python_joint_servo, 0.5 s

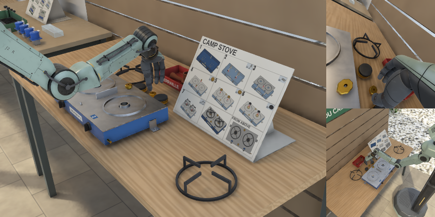R joints -1 33 72 24 -77 -41, 752 111 883, 0 0 -100, 74 67 0, 44, tips 20 25 149, 27 87 150, 5 88 150, -16 88 146. Torso joints 662. Base. Camera -80 -1112 1558, 52 71 -47, 79 -61 -6
arm.servo_j([-0.022, 0.583, 1.255, 0.420, -1.341, -0.711])
arm.gripper.move(0.044)
arm.move_thumb(0.020, 0.025, 0.149)
arm.move_index(0.027, 0.087, 0.150)
arm.move_middle(0.005, 0.088, 0.150)
arm.move_ring(-0.016, 0.088, 0.146)
torso.move(0.662)
base.move(0.000, 0.000, 0.000)

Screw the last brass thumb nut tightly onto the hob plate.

arm.servo_j([-0.022, 0.571, 1.188, 0.428, -1.270, -0.744])
arm.gripper.move(0.029)
arm.move_thumb(0.020, 0.033, 0.149)
arm.move_index(0.027, 0.079, 0.150)
arm.move_middle(0.005, 0.079, 0.150)
arm.move_ring(-0.016, 0.078, 0.146)
